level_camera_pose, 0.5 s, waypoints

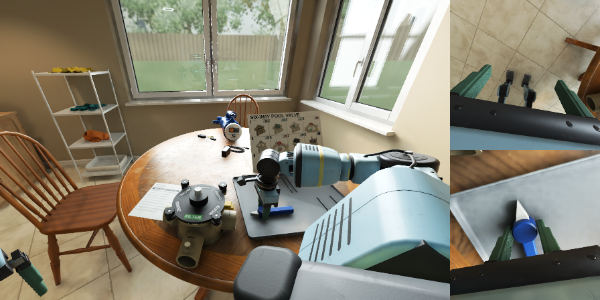R 140 490 467, 0 100 1, -12 -1 99, 41. L -351 342 108, 0 100 0, 56 0 83, 110. Base. Head -56 27. Camera 1270, 0 45 89, 100 0 0
R535623367500600501488499599041 L412586277500600500556500583110 B500500500 E500500

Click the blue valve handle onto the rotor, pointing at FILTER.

R535616367500600501488499599001 E500499
